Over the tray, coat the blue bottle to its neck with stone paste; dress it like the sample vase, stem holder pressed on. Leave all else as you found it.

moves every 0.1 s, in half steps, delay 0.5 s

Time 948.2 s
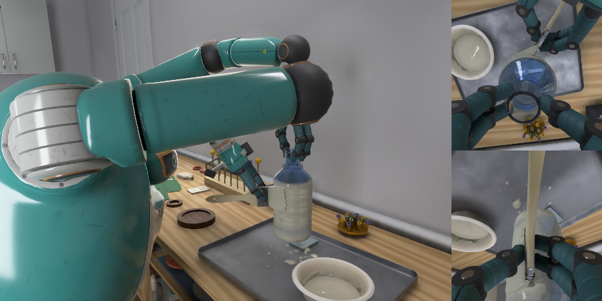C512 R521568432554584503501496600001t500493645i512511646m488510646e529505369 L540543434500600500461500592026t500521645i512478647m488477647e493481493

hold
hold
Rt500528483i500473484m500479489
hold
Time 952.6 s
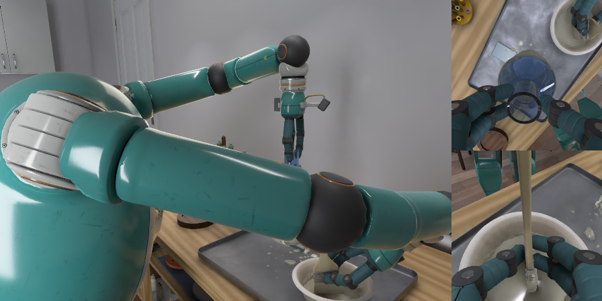C512 R550596389429566525515479597001t500493645i512511646m488511646e530539338 L540543434500600500451500413026t500521645i512479646m488478647e498497495

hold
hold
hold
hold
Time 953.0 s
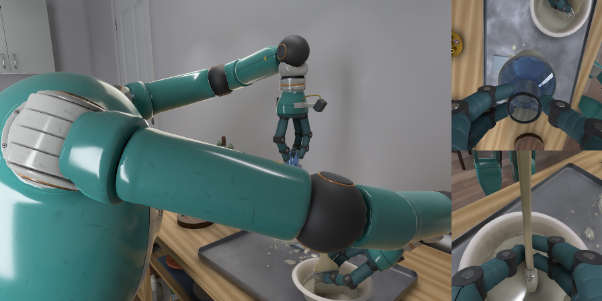C512 R550596389429566525515479597001t500493645i512511646m488511646e530539338 L540543434500600500426501433026t500521645i512479646m488478647e498498495

hold
R498496500 L500498500500506500500
R498476500e503480486 L500498500500538500500
R500448500 L498496500500572500500
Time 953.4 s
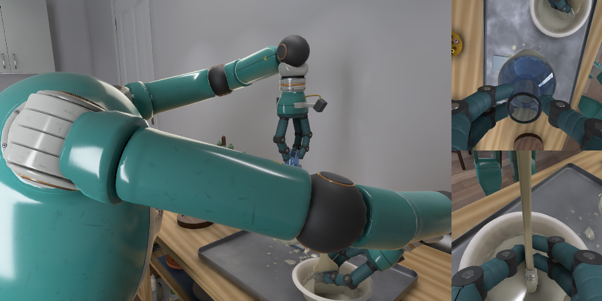C512 R550596389429566525515479597001t500493645i512511646m488511646e530539338 L540543434500600500426500432026t500521645i512479646m488478647e498498495

R498422501499500496500 L498496500500586500500
R492414508501498488500 L500498500500588500500
R483436521505492470500 L500498500500590500500
R471468534507486454500 L500496500500590500500
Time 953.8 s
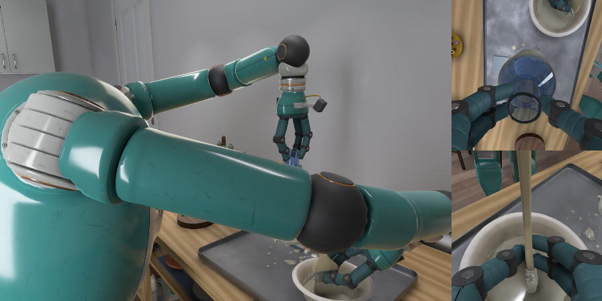C512 R550595389429566525515479597001t500493645i512511646m488511646e530539338 L540543434500600500423500436026t500521645i512479646m488478647e498498495

R466490541508484447500e493466451 L500498500500590502500e500502500
R466496541509484445500 L500498500500590502500
R466498541509482445500 L500496500500590500500
R466498541509482445500 L498496500500584500500t500471486i500525489m500527488
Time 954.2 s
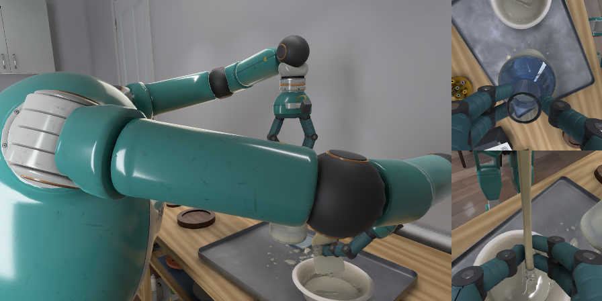C512 R549580391433570525512478597001t500493645i512511646m488511646e531531331 L540543434500600500400500494026t500521645i512479646m488478647e499500495

R466500541509482445500 L498496500500552500500
R468502540509484445500 L500498500500520500500
R469510538509484445500
R471520534509482445500
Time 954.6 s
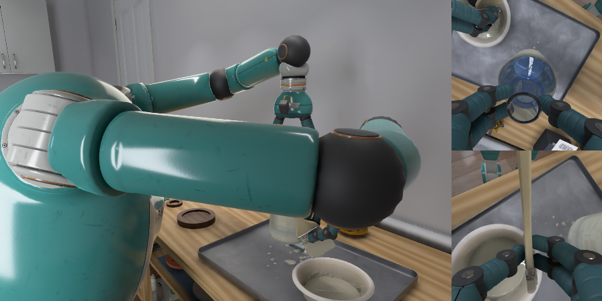C512 R543578399463590523490472595001t500493645i512511646m488511646e530523321 L540543434500600500418500557026t500521645i512479646m488478647e499501495

R475540529509482445500
R478554526509484445500
R479550528507488452500
R478536532504492464500
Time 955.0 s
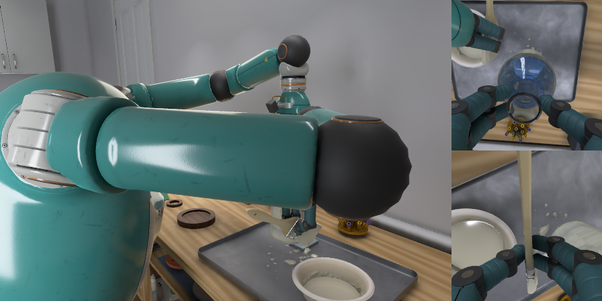C512 R537578408499596526467475591001t500493645i512511646m488511646e529520319 L540543434499600500440500580026t500521645i512479646m488478646e499502495

R478520534502496476500
R476506533499498487500 L500496500500492498500
R482500525499504496500 L500496500500456498500
R491500512500508498500 L499496498500416500500
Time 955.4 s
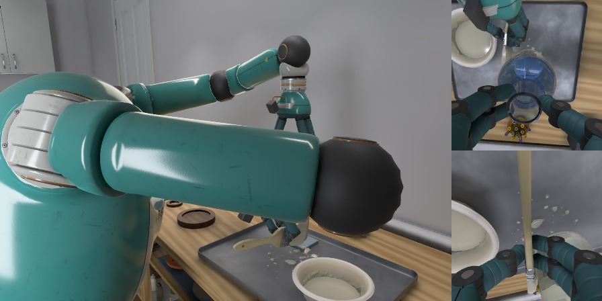C512 R532587414533588534447487584001t500493645i512511646m488511646e530525322 L540543434499600500440500580026t500521645i512479646m488478646e499502495

R494500507500510500500 L499496498498394500500
R495498505500510500500 L500496498498392500500
R494498507500510500500 L500498500498390500500
R494500507500510500500 L500498502500390500500
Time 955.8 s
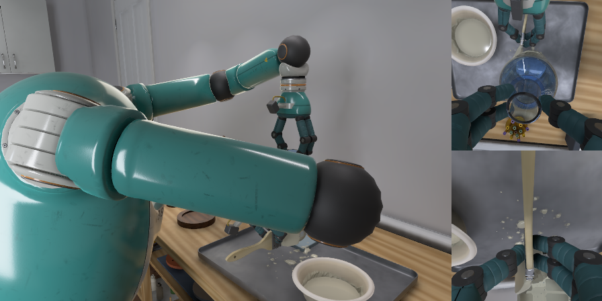C512 R527591421545582536444495583001t500492645i512511646m488511646e530533332 L540543434500600500436500576026t500521645i512479646m488478646e499502495

R494500507500512500500 L500496500500392500500e495484503
R494500507500512500500 L500496498500392498500
R494500509500510500500 L500496500500390500500
R496500507500510500500 L498498500498390500500
